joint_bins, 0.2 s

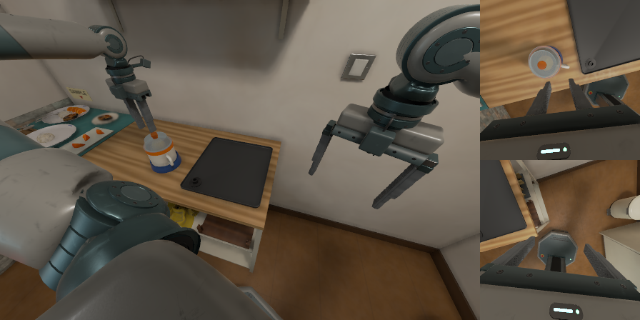R joints 106 13 -78 112 -70 98 -78, 440 30 291, 0 0 -100, 0 -100 0, 128. L joints 40 125 -46 111 114 -81 11, 276 669 256, 0 0 -100, 29 -96 0, 46. Torso joints 634. Base. Camera 115 57 583, 54 48 -69, 66 -75 0

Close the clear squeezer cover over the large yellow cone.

done
